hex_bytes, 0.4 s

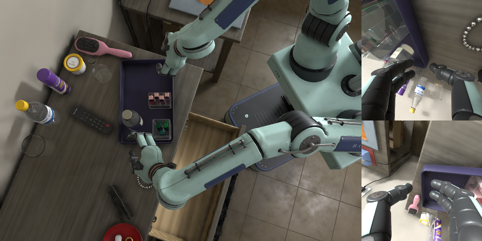R -62 918 407, -37 90 22, -7 21 -98, 43, tips 0 -34 177, 15 31 178, -15 31 178. L -163 925 84, -52 72 47, -23 41 -88, 35, tips 0 29 176, 15 -28 178, -15 -28 178. Camera 1637, 0 98 19, 100 0 0

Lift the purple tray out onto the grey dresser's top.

8617F74A1800800800B8980080D8008008008008008008007FB774482800800800C6D800800800800800800800800800
